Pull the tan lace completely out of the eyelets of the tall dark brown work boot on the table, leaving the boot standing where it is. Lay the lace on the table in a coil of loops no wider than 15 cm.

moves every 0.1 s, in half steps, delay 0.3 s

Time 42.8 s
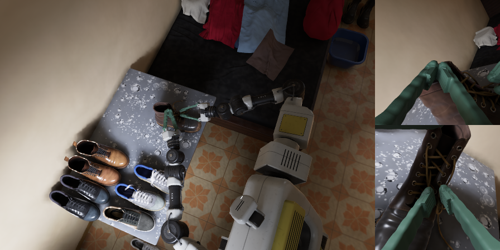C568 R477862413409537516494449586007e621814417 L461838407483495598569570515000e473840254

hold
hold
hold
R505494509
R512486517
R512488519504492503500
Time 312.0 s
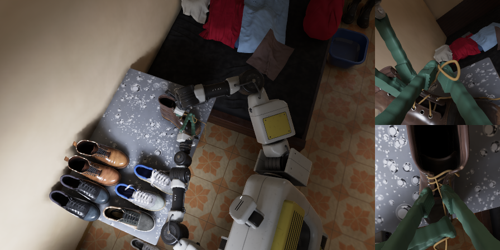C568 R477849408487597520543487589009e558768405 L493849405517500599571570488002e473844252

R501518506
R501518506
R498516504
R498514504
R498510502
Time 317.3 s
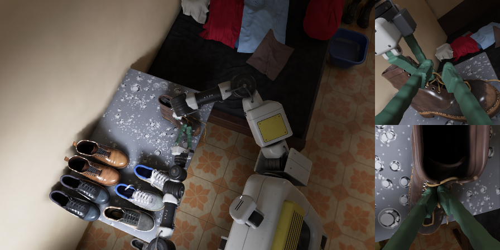C568 R477856410494596528536476590002e549766400 L486844385517500599571570488016e458841233

L451466508503474475500
L453466510503474477500
L461474507502480484500
L478486503501490492500
L494498501500496496503
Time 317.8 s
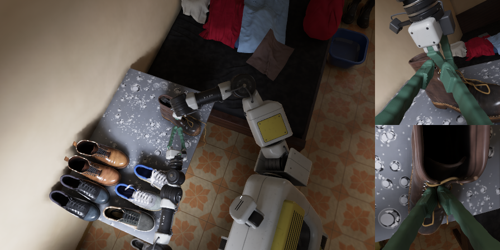C568 R476856410494596528536476590002e549766400 L473835382499497600582557502011e456843229

hold
hold
L500500500500500502495
hold
hold
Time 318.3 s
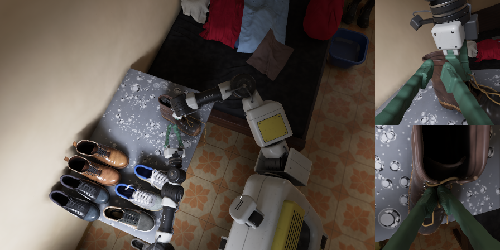C568 R477856410494596528536476590002e549766400 L468832382489497599586550511014e457844231

hold
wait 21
R502500500
R508498497
R513498494
R517498494
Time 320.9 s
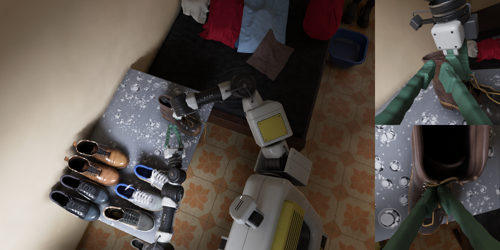C568 R477856410494596528536476590002e549766400 L468832382489497599586550511008e457844231

R522496495497500504500
R534494496490498513500
R546492494482494520500
R554490493479494525500e626548561 L504498502
R553490491479494527500e630566557
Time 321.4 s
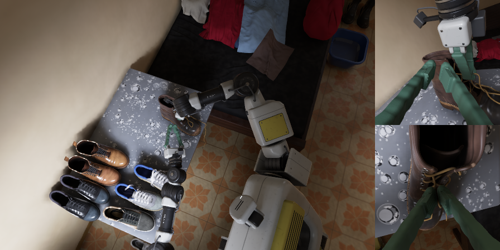C568 R480855409493596528536477590002e554766402 L468832382490497599586550511008e457844231

R553492491479494527500e633576546 L500500500
R553492491479494527500e627584533
R555490489479494527500e623588519
R553490491479494525500e618590510
R553490491479492525500e615588498
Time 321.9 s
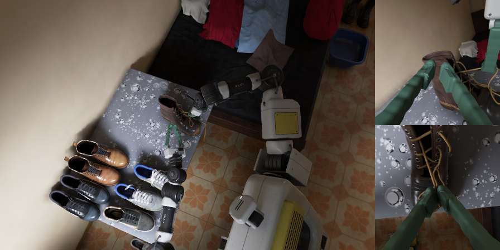C568 R493853407470595510534501594002e586780417 L468832382489497599586550511008e458844231

R553490491479494527500
R553488491479494527500
R553488491479494527500e612560460 Le500500500
R552488494479494527500e607548453
R550490494481494524500e599536450
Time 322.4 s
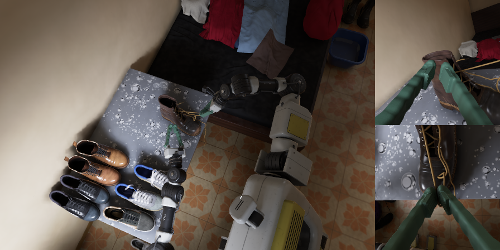C568 R508850404447584491525526593002e618803418 L468832382490497599586550511008e457844231

R530492496e554514467
R510498499497498504500e517506490
L496500500
R498500500
L502500500
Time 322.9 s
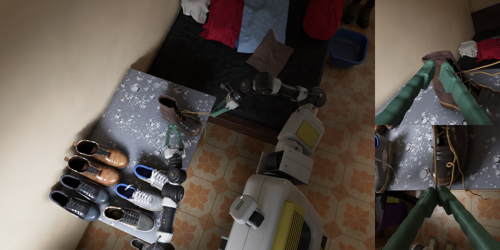C568 R521847403432569476513544589002e643814407 L469832382489497599586550511008e457844231

hold
hold
hold
hold
hold
